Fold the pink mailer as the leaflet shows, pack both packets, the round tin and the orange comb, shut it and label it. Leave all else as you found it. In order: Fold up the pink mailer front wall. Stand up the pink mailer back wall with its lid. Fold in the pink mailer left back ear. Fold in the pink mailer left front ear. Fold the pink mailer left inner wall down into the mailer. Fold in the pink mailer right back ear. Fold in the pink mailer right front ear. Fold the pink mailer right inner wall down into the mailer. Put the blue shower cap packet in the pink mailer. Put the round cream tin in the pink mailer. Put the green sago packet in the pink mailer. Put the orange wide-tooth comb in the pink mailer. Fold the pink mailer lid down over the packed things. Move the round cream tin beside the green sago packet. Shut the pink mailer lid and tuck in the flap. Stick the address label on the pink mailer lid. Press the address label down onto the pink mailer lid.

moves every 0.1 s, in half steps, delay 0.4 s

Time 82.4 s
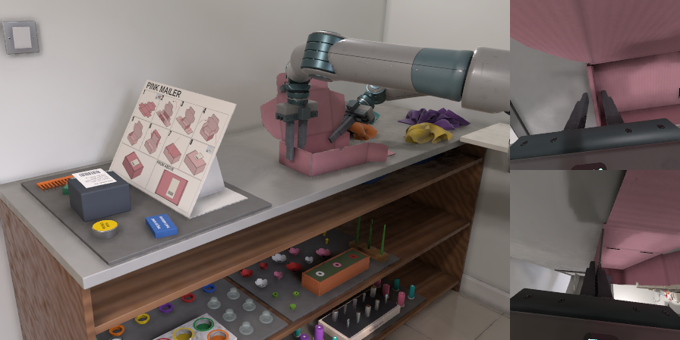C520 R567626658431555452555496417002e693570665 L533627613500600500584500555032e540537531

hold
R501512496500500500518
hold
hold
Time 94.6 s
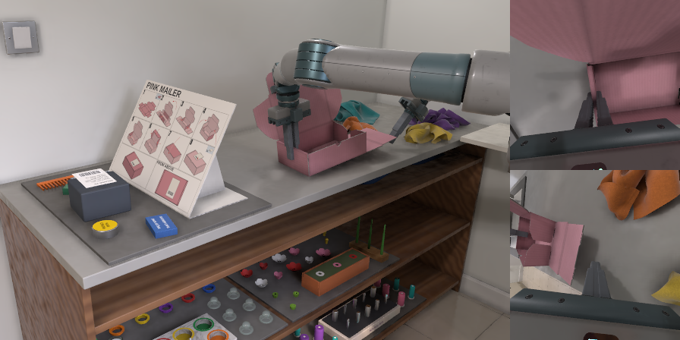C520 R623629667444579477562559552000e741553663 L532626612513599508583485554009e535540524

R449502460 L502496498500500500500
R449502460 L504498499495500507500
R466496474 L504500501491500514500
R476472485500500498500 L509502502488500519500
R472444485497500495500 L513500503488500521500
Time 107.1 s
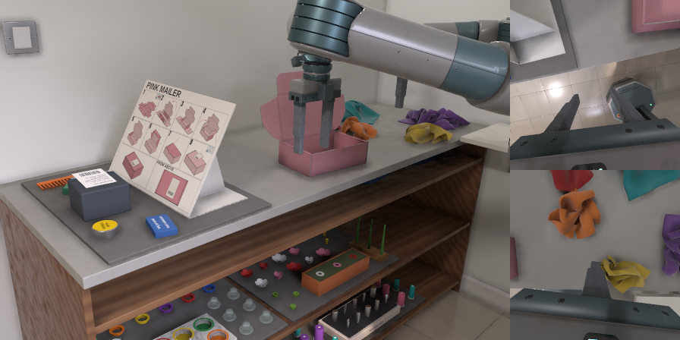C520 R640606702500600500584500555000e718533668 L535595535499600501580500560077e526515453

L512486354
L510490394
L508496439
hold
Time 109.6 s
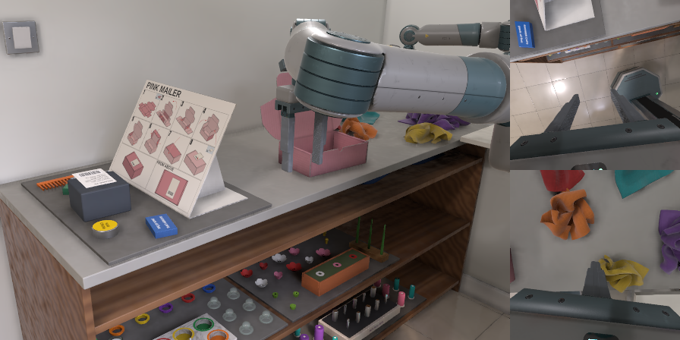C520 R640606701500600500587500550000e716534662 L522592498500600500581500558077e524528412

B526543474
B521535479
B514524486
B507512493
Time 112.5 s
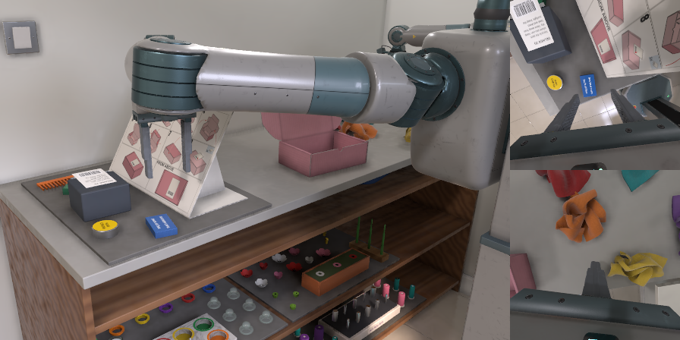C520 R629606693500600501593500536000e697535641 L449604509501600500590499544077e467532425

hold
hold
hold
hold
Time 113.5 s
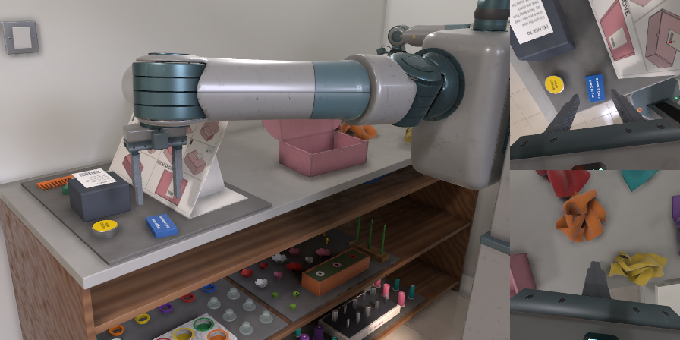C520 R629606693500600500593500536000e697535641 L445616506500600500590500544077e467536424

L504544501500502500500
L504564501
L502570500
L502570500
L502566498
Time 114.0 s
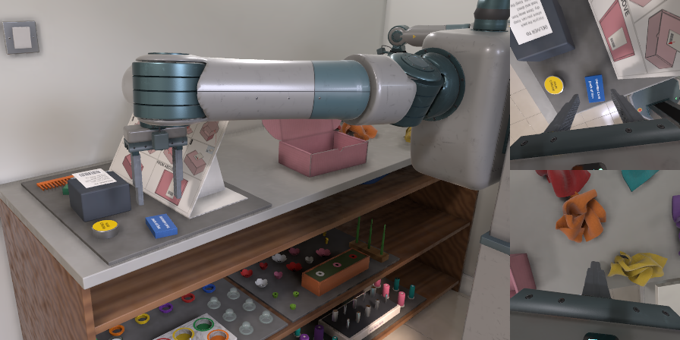C520 R629606693500600500593500536000e697535641 L445617506500600500590500544077e467536424

L502548498
Le496496511
L502508500
hold
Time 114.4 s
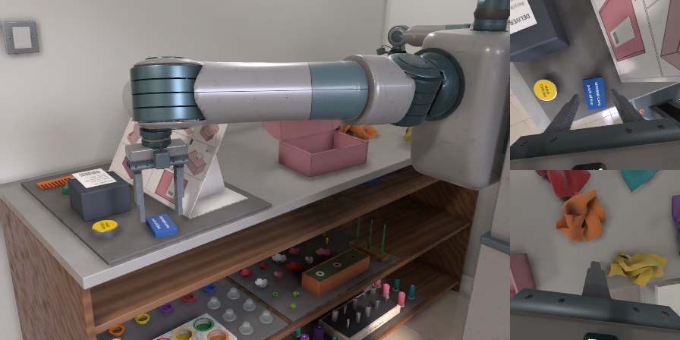C520 R629606693500600500593500536000e697535641 L445628506500600500590500543077e466538426

hold
L502498498500500500497
L502498498500500500496
L502498498500500500497
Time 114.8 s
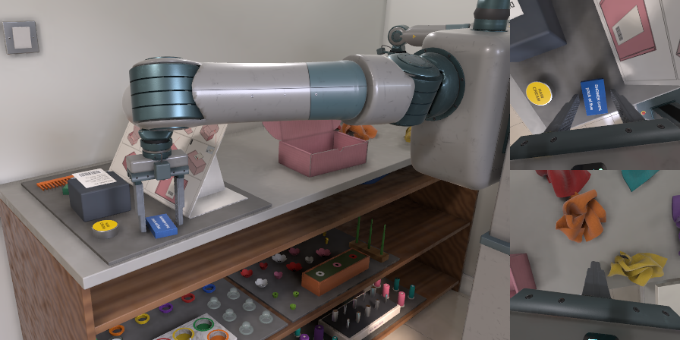C520 R629606693500600500593500536000e697535641 L445633506500600500590500543077e466539428

hold
L502498500500500500497
hold
L500498500500500500497
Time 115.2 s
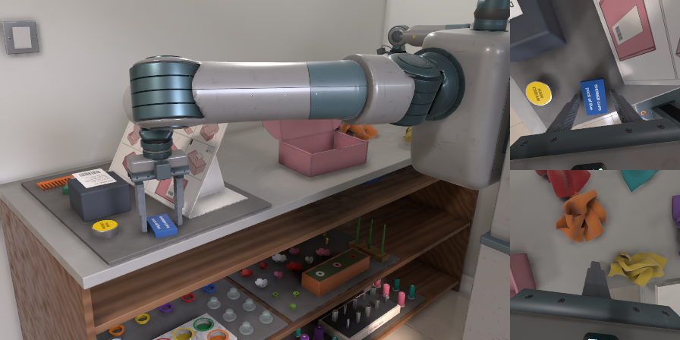C520 R629606693500600500593500536000e697535641 L446633506500600500590500543071e466538428

hold
L500498498500500500497
L502498498
L502498498500500500497
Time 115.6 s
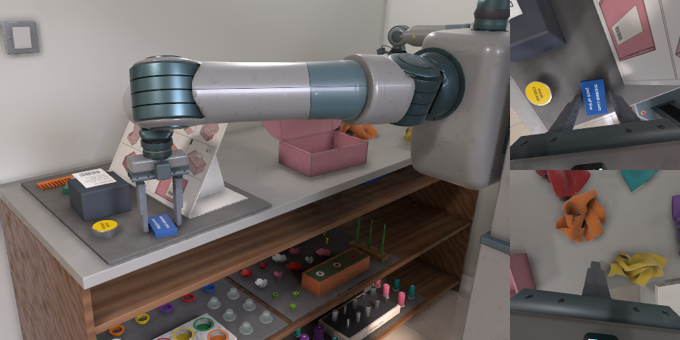C520 R629606693500600500593500536000e697535641 L446633506500600500590500543065e466538428

hold
L502498500500500500497
hold
L502498500500500500497
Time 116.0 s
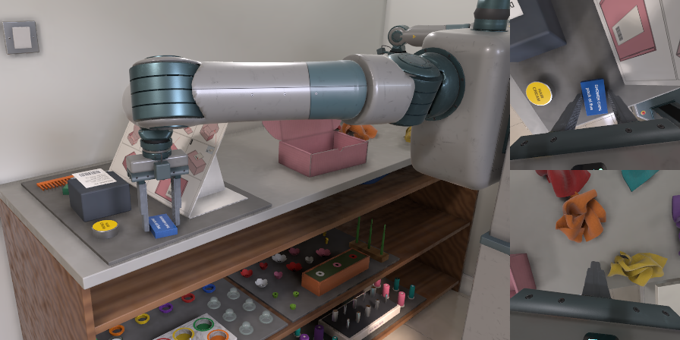C520 R629606693500600500593500536000e697535641 L445633506500600500590500543059e465538428

hold
L502498498500500500497
hold
L502496498
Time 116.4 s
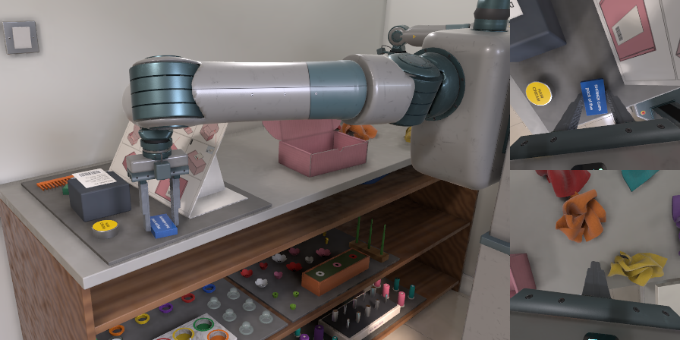C520 R629606693500600500593500536000e697535641 L445633506500600500590500543053e465538428

L502482498
L502464500
L500450500
L500448500
L502460498
hold
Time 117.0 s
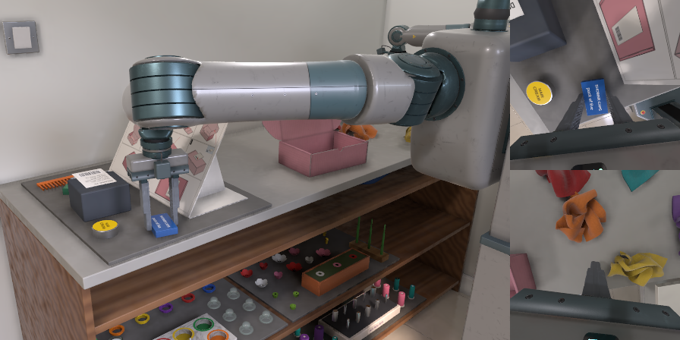C520 R629606693500600500593500536000e697535641 L446632506500600500590500543051e466538428

hold
hold
hold
L524458507
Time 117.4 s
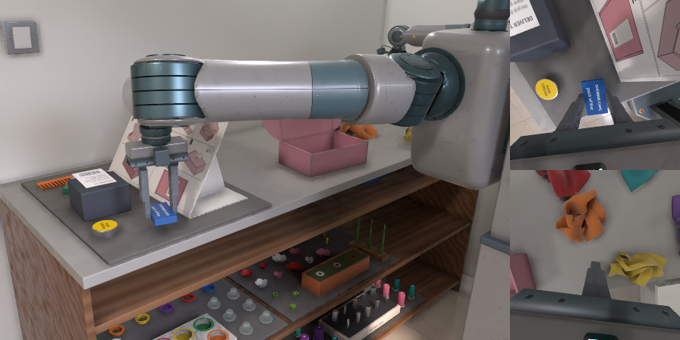C520 R629606693500600500593500536000e697535641 L445625506500600500590500543051e466537426

L548420514
L574390521
L588384522
L599388522500500500500
L605392523e497458515
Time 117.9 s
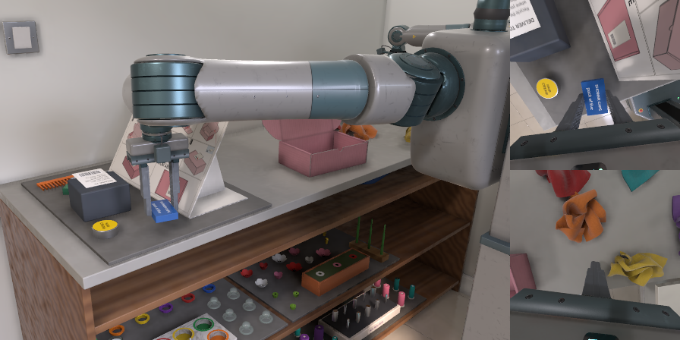C520 R629606693500600500593500536000e697535641 L447622507501600500590500543051e466537426

L611398522500498500500
L616404525500496498500
L621416532500496498500
L625428541500496498500
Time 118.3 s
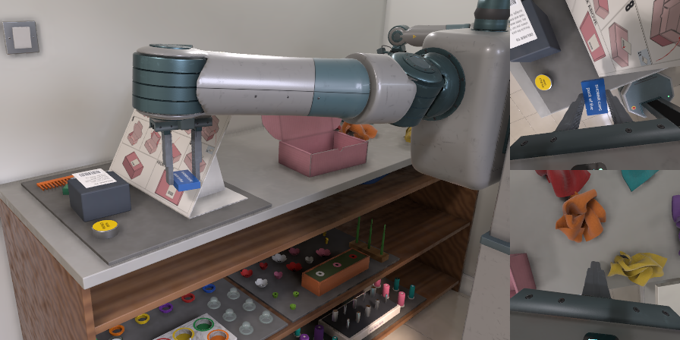C520 R629606693500600500593500536000e697535641 L461604511500600500590500543051e467533425

L626450557500496498500e485430595
L624472574500494498500e484428620
L617494592e487428644
L608510604500494498500e490436657
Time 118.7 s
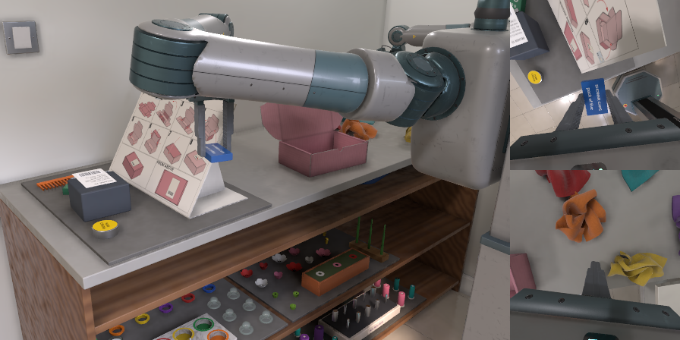C520 R629606693500600500593500536000e697534641 L479589515499600500589500545051e466526430

L599520612e499448670
L594526617502494498500e506460674
L589530622e514472675
L586530625502494498500e524480675
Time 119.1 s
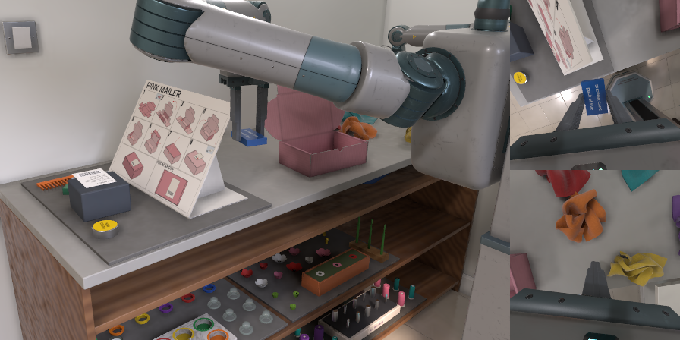C520 R629606693500600500593500536000e697534641 L498584527499600500588501547051e464515446

L584530626e534490673
L582530628502496498500e541496665
L580530628504496499500e547504658
L578530629504494499500e554510652
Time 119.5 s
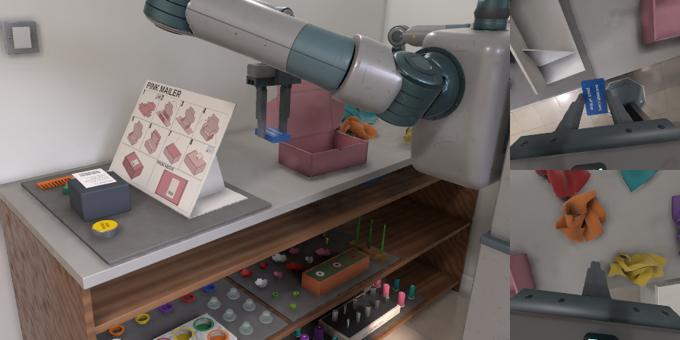C520 R629606693500600500593500536000e697534641 L512588546499600499587501550051e465507473

L576528629e561514645
L576526629502494500500e568518641
L577526631e573522634
L578524629502496500500e578526627
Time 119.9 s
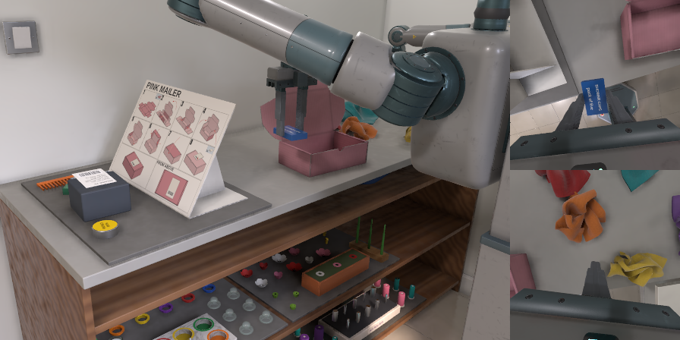C520 R630606693500600500593500536000e697534641 L525593566500600499586501552051e471505500

L578524629e583532622
L576524629e587536614
L576524629e595538611
L576524629e600544606
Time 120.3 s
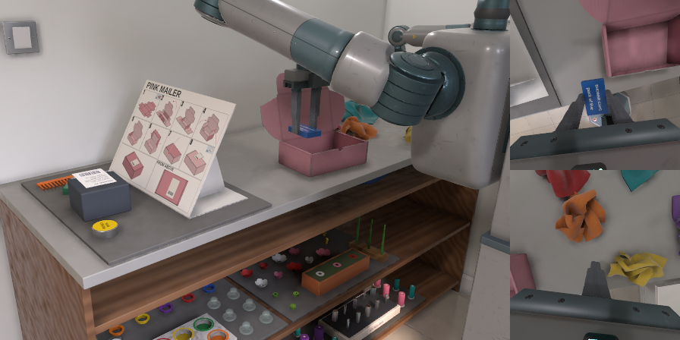C520 R630606693500600500593500536000e697534641 L537597586500600499584501554051e481507523

L578524629e607546600
L576526629e612552595
L575534625e617560590
L569546614e615568580
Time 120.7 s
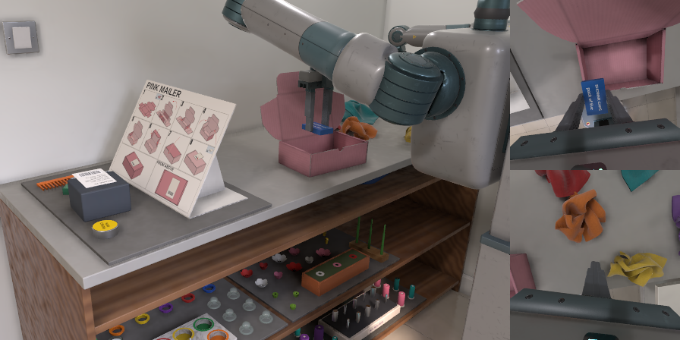C520 R630607693500600500593500536000e697534641 L549601607500600499584501555051e495511542

L550574582e586578560
L528600545e553582540
L510618516e525584523
L501622504e513582514
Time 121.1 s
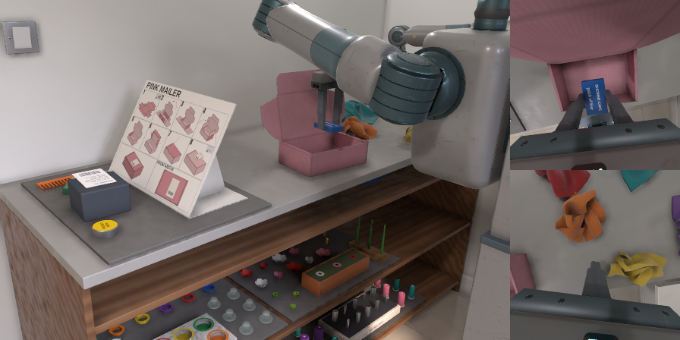C520 R630606693500600500593500536000e697534641 L562606627500600499584501555051e513518557

L500604498e513570512
L500578498e512550508
L500544498e507530503
L500520498502498500510
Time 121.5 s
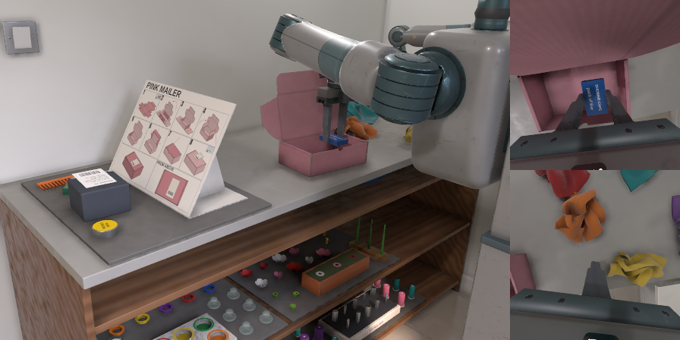C520 R630606693500600500593500536000e697534641 L566621635500600499584501555051e523530565

hold
hold
L499498496500500500500
hold
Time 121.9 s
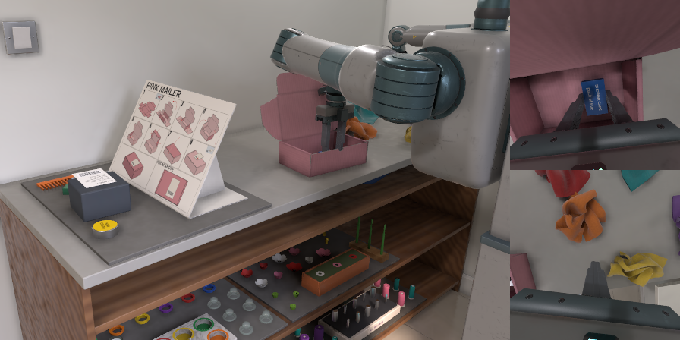C520 R630606693500600500593500536000e697534641 L566634636500600500584500555051e524539566

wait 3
L499496496
hold
hold
L499458496
L499418496
L499384496
L494374493
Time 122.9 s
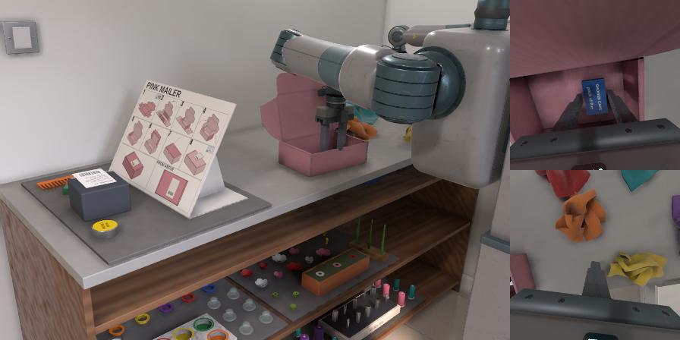C520 R630606693500600500593500536000e697534641 L566634635500600500583500555061e524539566

L474378475500498500500
L448388456500496500500
L421400437500494500500
L409410425500492498500e412432431
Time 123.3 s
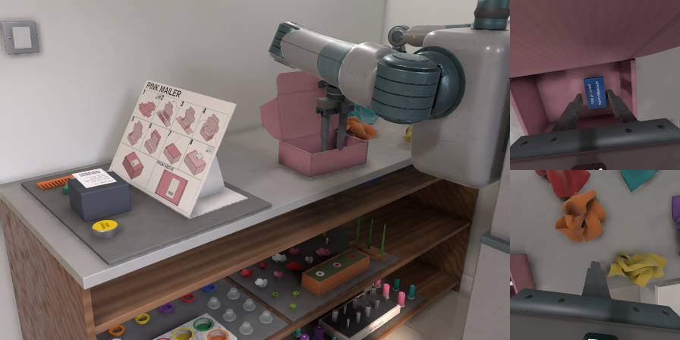C520 R629607693500600500593500536000e697534641 L566625635500600500583500555061e523533565

L401418419500490498500
L399422417498490500500
L399424417498490500500
L399426417498490500500
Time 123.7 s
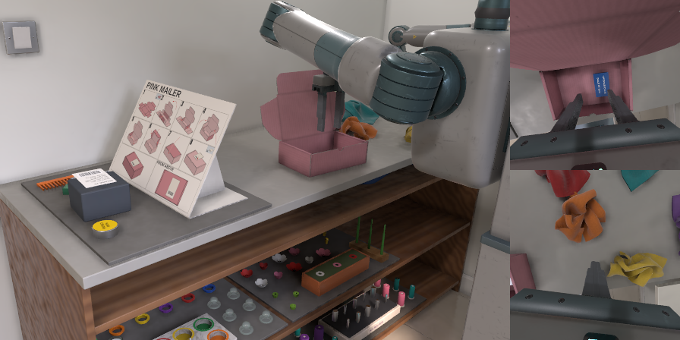C520 R630607693500600500593500536000e697534641 L560606630500600501582500557061e515521559

L396428415498490500500
L396428414500490500503e431460404
L396430414498490500500e436462401
L396430414500490500500e440466400
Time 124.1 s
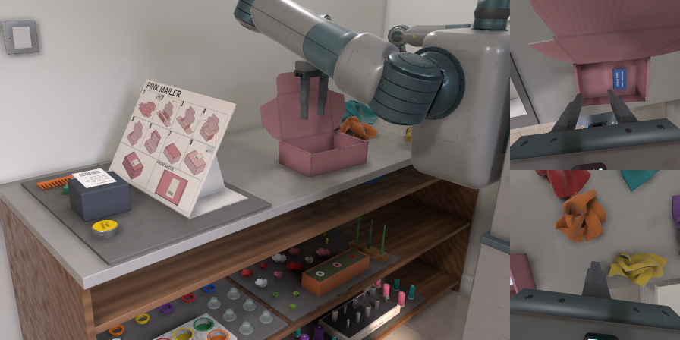C520 R629606693500600500593500536000e697534641 L544594618500600501579500561061e500511546

L396434414498492500500e444474399
L396436412498492500505e448480399
L394438412498490500500e452484398
L393440410498490500500e456488397
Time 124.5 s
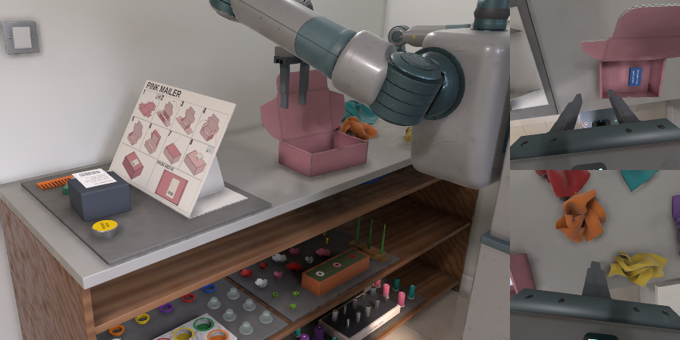C520 R629607693500600500593500536000e697534641 L527582605500600501576500565064e487504529

L393440410500490500500e460492398
L393444408500490500505e464496397
L392450406500490500500e468500398
L392456404498490500500e471504402
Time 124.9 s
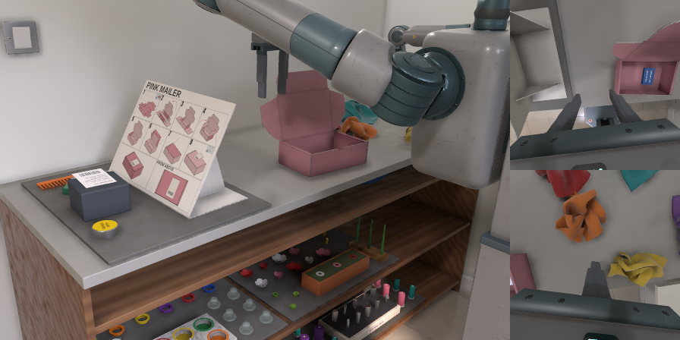C520 R630607693500600500593500536000e698534641 L510572592500600501572500569069e478500512

L392464402498492500500e474512403
L391472400498492500504e476516407
L389484399498490500500e478522405
L390496396500490500503e480528406
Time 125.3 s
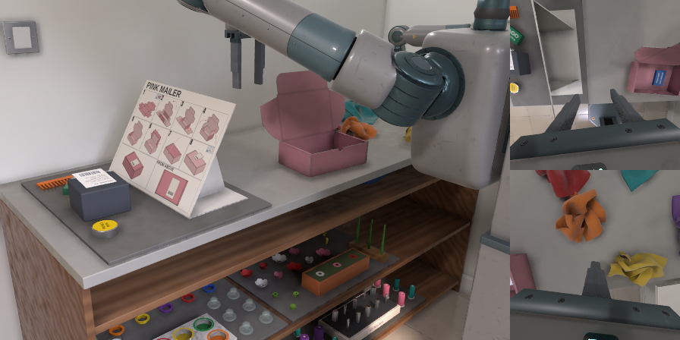C520 R629606693500600500593500536000e698534641 L493563578500600501568499573074e472498494

L392512396500490500500e481536410
L397528397500490502500e483542412
L401544398498490502500e485548417
L408558401498490502500e487552419
